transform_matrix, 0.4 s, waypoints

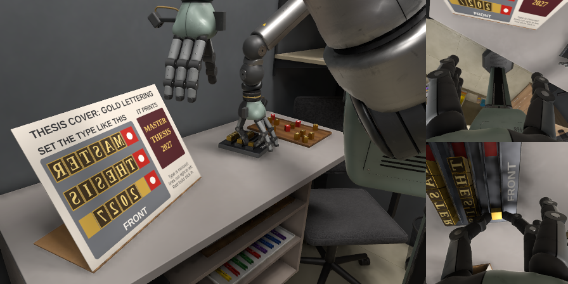R 403 -373 895, -5 -1 -100, -98 18 5, 18, tips 0 -19 145, 23 81 144, 0 16 147, -23 78 146. L 408 51 1179, 0 0 -100, 0 -100 0, 126, tips 0 76 145, 23 -74 147, 0 -74 147, -23 -74 147. Base. Camera 147 613 1316, 35 -85 -39, -92 -38 1
right matrix: -0.180 -0.982 -0.053 0.403 -0.983 0.181 -0.014 -0.373 0.023 0.049 -0.999 0.895; gripper: 0.018; thumb: 0.000 -0.019 0.145; index: 0.023 0.081 0.144; middle: 0.000 0.016 0.147; ring: -0.023 0.078 0.146
left matrix: 1.000 -0.001 -0.003 0.408 -0.001 -1.000 0.002 0.051 -0.003 -0.002 -1.000 1.179; gripper: 0.126; thumb: 0.000 0.076 0.145; index: 0.023 -0.074 0.147; middle: 0.000 -0.074 0.147; ring: -0.023 -0.074 0.147
base: 0.000 0.000 0.000

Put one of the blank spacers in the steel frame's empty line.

right matrix: -0.180 -0.982 -0.052 0.403 -0.983 0.181 -0.014 -0.373 0.023 0.048 -0.999 0.896; gripper: 0.023; thumb: 0.000 -0.022 0.145; middle: 0.000 0.018 0.147
left matrix: 1.000 -0.001 -0.001 0.408 -0.001 -1.000 0.001 0.051 -0.001 -0.001 -1.000 1.179
